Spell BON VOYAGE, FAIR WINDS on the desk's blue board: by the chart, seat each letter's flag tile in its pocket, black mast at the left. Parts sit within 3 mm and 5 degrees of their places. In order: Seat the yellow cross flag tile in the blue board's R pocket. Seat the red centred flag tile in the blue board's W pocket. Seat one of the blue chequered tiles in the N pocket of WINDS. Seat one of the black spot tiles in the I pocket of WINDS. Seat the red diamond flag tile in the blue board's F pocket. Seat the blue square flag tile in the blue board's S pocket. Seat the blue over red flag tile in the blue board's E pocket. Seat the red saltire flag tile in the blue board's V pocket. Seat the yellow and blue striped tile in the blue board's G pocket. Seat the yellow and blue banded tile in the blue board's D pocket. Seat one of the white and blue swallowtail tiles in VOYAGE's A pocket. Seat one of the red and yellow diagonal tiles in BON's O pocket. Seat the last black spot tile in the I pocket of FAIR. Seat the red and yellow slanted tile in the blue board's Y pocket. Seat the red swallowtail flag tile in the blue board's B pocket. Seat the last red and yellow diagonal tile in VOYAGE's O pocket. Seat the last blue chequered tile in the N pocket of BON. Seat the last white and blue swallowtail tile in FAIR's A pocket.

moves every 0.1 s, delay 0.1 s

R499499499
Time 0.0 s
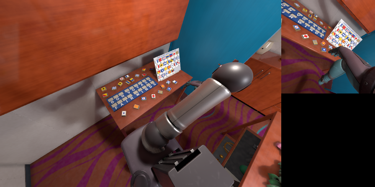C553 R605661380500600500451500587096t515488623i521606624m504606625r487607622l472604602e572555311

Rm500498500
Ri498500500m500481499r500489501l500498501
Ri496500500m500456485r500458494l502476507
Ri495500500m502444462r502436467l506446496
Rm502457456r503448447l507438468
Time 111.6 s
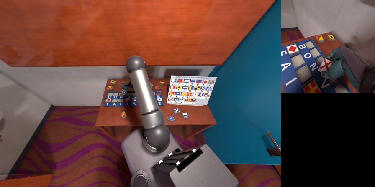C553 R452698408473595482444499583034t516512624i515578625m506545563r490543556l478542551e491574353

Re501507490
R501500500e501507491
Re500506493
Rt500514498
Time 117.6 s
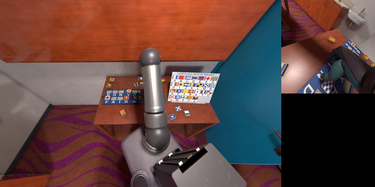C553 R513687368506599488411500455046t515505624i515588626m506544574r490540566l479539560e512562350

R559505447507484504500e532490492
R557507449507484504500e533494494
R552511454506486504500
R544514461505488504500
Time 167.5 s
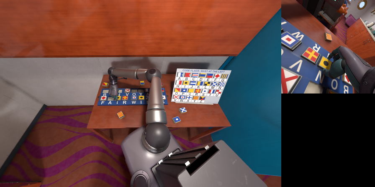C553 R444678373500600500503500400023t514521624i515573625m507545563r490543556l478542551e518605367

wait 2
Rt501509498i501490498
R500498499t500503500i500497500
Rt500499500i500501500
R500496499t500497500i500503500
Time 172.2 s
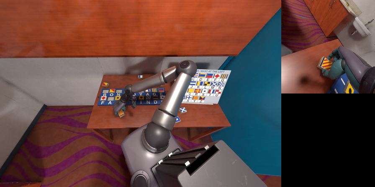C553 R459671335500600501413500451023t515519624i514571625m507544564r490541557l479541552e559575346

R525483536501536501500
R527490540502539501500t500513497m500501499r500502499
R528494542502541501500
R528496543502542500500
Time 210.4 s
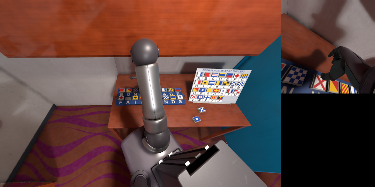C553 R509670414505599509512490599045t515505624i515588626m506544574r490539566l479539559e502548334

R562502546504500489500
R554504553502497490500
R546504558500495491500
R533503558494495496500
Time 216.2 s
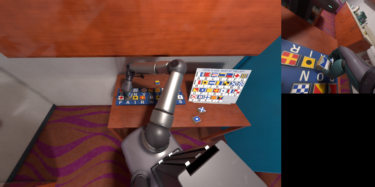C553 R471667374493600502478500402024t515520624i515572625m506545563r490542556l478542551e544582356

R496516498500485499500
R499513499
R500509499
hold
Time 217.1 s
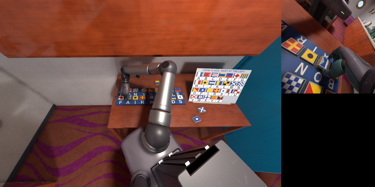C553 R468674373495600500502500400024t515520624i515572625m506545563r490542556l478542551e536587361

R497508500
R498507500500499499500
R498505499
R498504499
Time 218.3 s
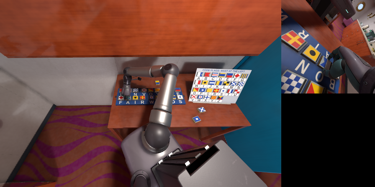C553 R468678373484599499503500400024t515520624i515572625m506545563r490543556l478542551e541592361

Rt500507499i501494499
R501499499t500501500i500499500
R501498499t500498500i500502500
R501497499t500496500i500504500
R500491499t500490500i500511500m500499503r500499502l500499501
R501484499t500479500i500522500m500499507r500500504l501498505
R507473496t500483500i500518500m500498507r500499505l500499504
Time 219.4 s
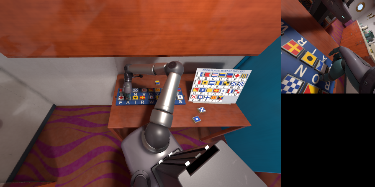C553 R472667371484599500503500400055t515499625i515594625m506543572r490541562l479539556e546584357

R557461469500500500500r500500502l500500502
R559462467l500500501e547468449
R561462466r500501501
R560462466
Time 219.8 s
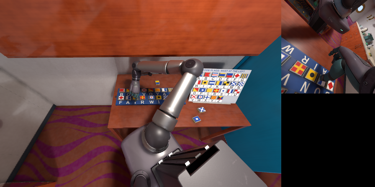C553 R490654362483599500503501400055t515499625i515595625m506544574r490540565l478539559e561572342

R560462467r500500501
R554465470
R547470474
R534479481
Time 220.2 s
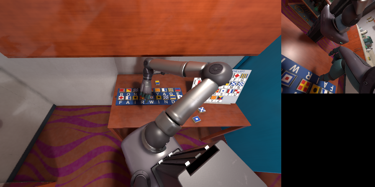C553 R511641351483599500503501400055t515499625i515595625m506544574r490540566l478539559e575561318

R521486488
hold
R504497497
hold
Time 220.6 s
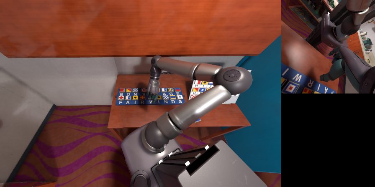C553 R518636347483599500503500400055t515499625i515595625m506544574r490540566l478539559e576559311

hold
hold
hold
hold
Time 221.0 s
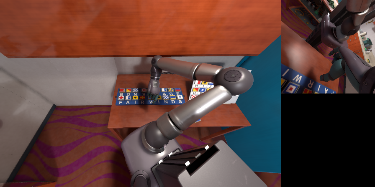C553 R519636347484599500503500400055t515499625i515595625m506544574r490540566l478539559e577559311

hold
hold
hold
hold
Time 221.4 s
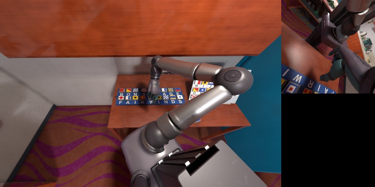C553 R519636347484599500503500400055t515499625i515595625m506544574r490540566l478539559e577559311

done
